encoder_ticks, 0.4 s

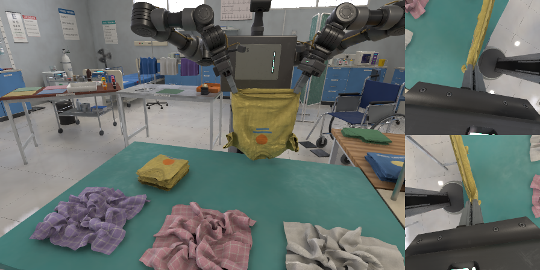R joints 116 41 -95 132 -59 20 106, 401 -126 1109, 0 42 -91, 100 -7 -3, 3. L joints 116 39 -94 132 -59 19 107, 401 116 1110, 0 -42 -91, -100 -6 2, 3. Torso joints 746. Base. Camera 1311 -198 1277, -93 -6 -37, -6 100 0
3372,2509,971,3552,1376,2278,3257,3,3366,2490,982,3550,1376,2267,3268,3,746,0,0,2048

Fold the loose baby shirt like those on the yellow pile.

3417,2539,993,3581,1402,2320,3256,5,3409,2519,1002,3576,1403,2314,3268,0,744,0,0,2048
